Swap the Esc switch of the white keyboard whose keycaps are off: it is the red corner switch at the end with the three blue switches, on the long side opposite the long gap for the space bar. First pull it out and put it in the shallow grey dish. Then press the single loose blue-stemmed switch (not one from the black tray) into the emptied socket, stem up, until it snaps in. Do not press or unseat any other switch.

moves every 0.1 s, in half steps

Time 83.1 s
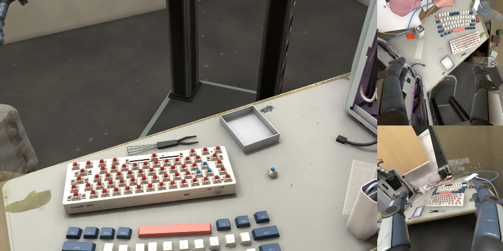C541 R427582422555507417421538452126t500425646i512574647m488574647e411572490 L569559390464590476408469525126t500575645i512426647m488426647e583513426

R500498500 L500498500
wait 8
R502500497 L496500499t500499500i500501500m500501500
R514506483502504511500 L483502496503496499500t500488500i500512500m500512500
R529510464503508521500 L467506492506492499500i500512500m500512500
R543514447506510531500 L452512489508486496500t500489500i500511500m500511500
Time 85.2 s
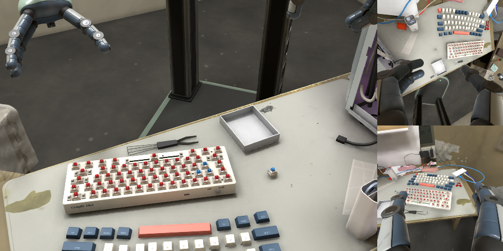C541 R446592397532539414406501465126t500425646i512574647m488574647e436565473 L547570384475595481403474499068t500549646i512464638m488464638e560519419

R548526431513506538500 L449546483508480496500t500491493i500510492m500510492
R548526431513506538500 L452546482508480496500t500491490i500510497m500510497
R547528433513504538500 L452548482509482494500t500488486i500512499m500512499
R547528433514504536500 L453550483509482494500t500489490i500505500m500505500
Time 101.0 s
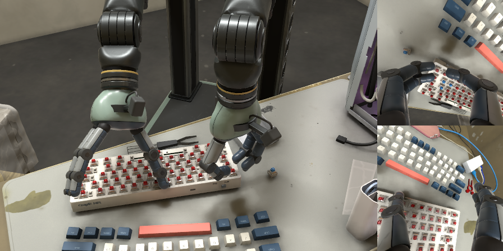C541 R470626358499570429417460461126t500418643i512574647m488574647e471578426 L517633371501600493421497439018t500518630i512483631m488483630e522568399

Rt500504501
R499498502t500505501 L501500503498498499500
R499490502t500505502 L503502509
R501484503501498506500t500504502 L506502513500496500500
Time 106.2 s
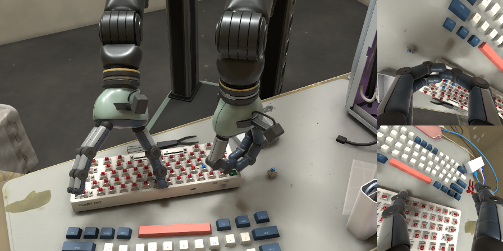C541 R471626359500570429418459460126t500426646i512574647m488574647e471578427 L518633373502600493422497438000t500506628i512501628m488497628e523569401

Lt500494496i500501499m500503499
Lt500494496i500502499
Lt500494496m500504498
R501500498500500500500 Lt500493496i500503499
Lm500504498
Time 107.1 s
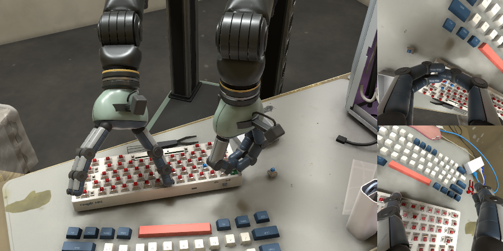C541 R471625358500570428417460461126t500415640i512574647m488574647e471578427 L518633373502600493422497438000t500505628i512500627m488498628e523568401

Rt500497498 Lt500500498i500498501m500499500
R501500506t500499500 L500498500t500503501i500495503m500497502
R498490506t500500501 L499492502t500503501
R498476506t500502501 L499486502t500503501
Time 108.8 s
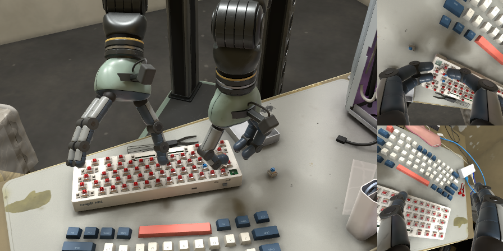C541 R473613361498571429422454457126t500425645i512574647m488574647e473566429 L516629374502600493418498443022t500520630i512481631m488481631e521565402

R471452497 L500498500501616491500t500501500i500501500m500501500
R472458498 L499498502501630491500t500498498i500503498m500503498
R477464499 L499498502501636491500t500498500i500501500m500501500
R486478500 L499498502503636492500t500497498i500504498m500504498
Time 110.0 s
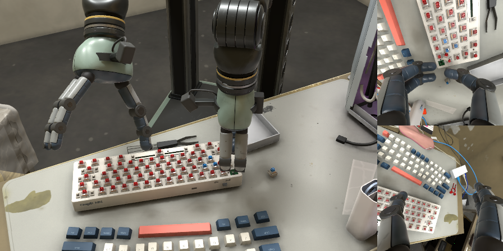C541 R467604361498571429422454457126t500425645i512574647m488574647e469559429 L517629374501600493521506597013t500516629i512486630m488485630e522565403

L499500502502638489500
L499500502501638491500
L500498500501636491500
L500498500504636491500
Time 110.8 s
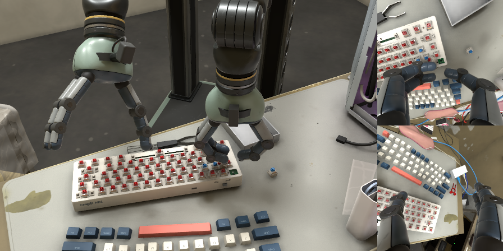C541 R467604361498571429422454457126t500425645i512574647m488574647e469559429 L516629374501600493598497479013t500516629i512486630m488485630e522565403

L487504513509540526500
L482506517513514538500
L482506517514504540500
L487502513511502531500
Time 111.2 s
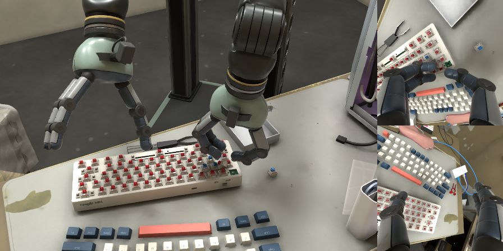C541 R467604361498571429422454457126t500425645i512574647m488574647e469559429 L513630377483599501591516462013t500516629i512485630m488485630e528567401

hold
hold
hold
hold
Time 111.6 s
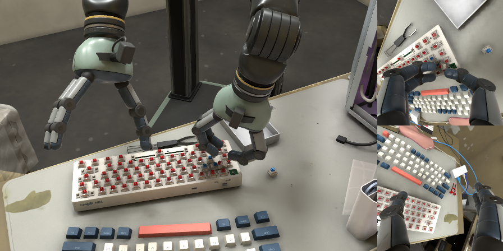C541 R467604361498571429422454457126t500425645i512574647m488574647e469559429 L512630378476597503589524462013t500516629i512485630m488485630e531568400

L498510499
L498520499
L498526499
L498524499
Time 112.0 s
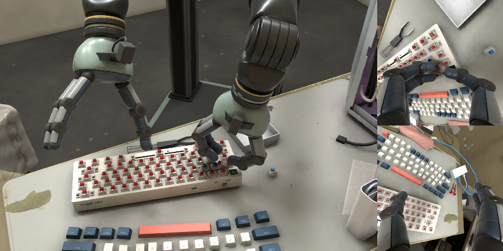C541 R467604361498571429422454457126t500425645i512574647m488574647e469559429 L512633377476597503589524462013t500516629i512485630m488485630e531570400

L498518499
L500514500
L500508500
L500508500
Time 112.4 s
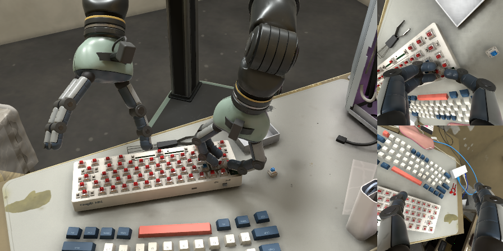C541 R467604361498571429422454457126t500425645i512574647m488574647e469559429 L512636377476597503589524462013t500515628i512485630m488485630e531572400

hold
Lt500497501i500505500m500505500
Lt500497502
Lm500505500
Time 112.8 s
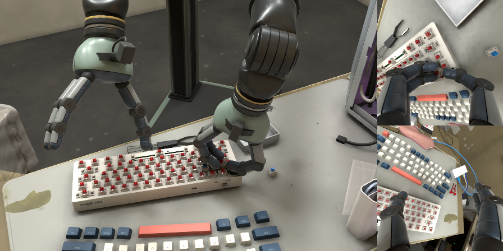C541 R467604361498571429422454457126t500425645i512574647m488574647e469559429 L513636377476597503589523462008t500513629i512488631m488488631e531573399

Lt500502501i500501500m500505500
Lt500500499m500501499
Li500502498
L499500502t500498499i500502499m500501499
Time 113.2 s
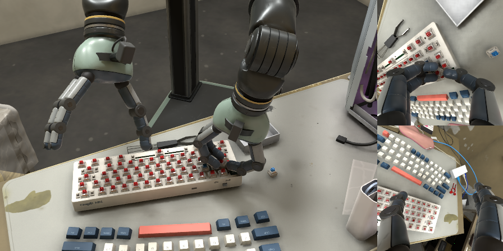C541 R467604361498571429422454457126t500425645i512574647m488574647e469559429 L512636377476597503589524462008t500514628i512489630m488489631e531573399

Lt500498500
hold
hold
hold
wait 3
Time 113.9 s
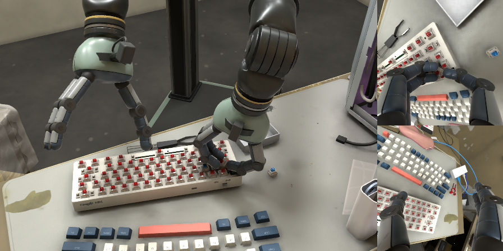C541 R467604361498571429422454457126t500425645i512574647m488574647e469559429 L512636377476597503589524462008t500514629i512489631m488489631e531573399

L499496502
L499494502
L499488502
L498484503
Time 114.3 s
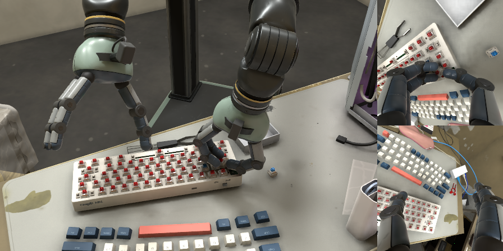C541 R467604361498571429422454457126t500425645i512574647m488574647e469559429 L512635377476597503589524462007t500514629i512489631m488490631e531572400

L499478502
L499474502
L499468502
L501468503
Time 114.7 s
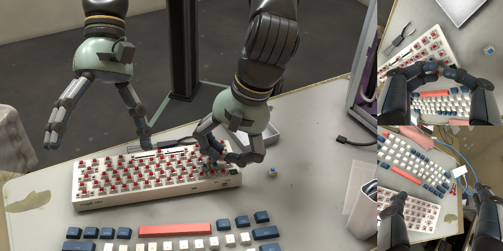C541 R467604361498571429422454457126t500425645i512574647m488574647e469559429 L512631378476597503589524462007t500514629i512489631m488490631e531569400

L501476503
hold
hold
hold
L506490516498514496500
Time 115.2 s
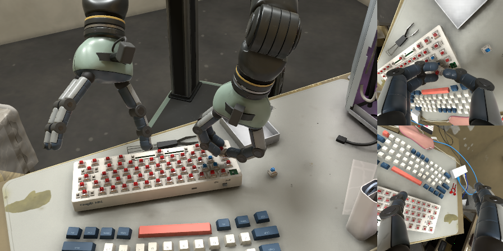C541 R467604361498571429422454457126t500425645i512574647m488574647e469559429 L512629378476597503589524462007t500514629i512489631m488490631e531567400

L512482532496526492500
L518478545493538488500
L522480550493540488500
L523486552494540487500
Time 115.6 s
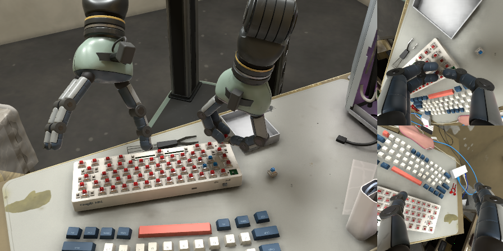C541 R467604361498571429422454457126t500425645i512574647m488574647e469559429 L515626384482598504582517445007t500514629i512489631m488490631e531564406

L526490551494540487500
L526494551494540487500
L526496551493540488500
L525500553493540488500
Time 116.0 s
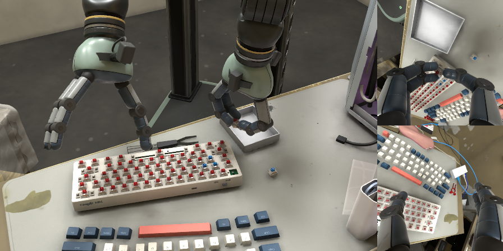C541 R467604361498571429422454457126t500425645i512574647m488574647e469559429 L520625393490599504568510427007t500514629i512489631m488490631e531562415

L526504551494540487500
L526510551494540487500
L524514550496538488500
L522522546497530491500
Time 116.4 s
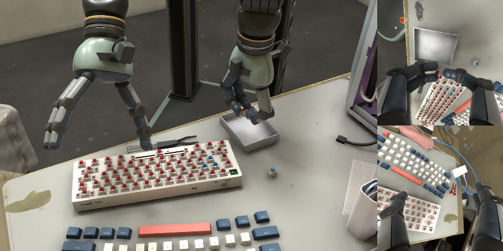C541 R467604361498571429422454457126t500425645i512574647m488574647e469559429 L525627401498600501549502413007t500514629i512489631m488490631e531563425

L518526538497518493500
L512520525
hold
L501500503500502500500
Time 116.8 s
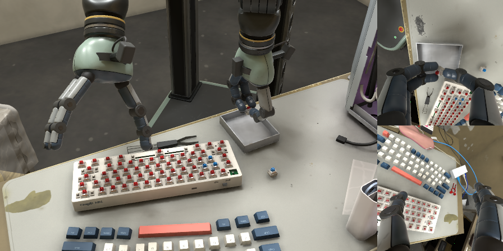C541 R467604361498571429422454457126t500425645i512574647m488574647e469559429 L527631406500600500542500409007t500514629i512489631m488490631e532566430

hold
L499498502
L499500502
L501512506500498500500
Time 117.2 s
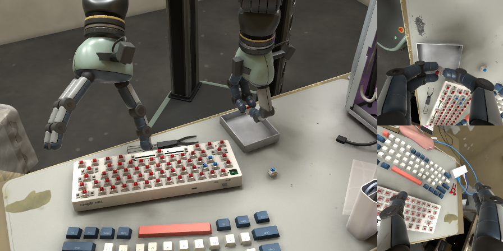C541 R467604361498571429422454457126t500425645i512574647m488574647e469559429 L527631406500600500541500409007t500514629i512489631m488490631e532566430

L503526509500496500500
L504536512
L503538509
L501534506
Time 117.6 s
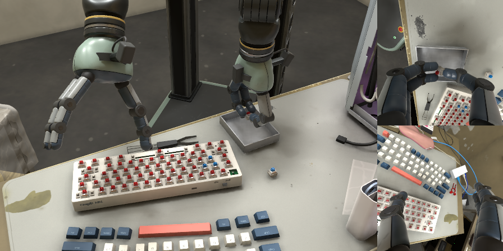C541 R467604361498571429422454457126t500425645i512574647m488574647e469559429 L528636408500600500543500410007t500514629i512489631m488490631e532570432

L501528503
L500520500
L500512500
Lt500499500i500501500
